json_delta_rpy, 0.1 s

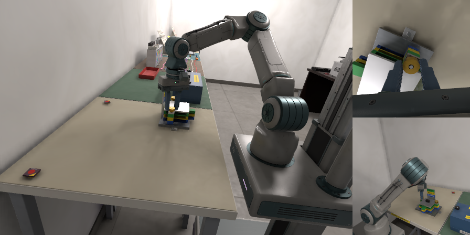R 440 -100 84, 0 0 -100, 87 49 0, 27. Camera 402 645 393, 2 -90 -43, -99 -7 10

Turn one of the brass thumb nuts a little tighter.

{"arm": {"rotation": {"roll": 0.0, "pitch": 0.0, "yaw": -0.7}, "grip": 0.16}}
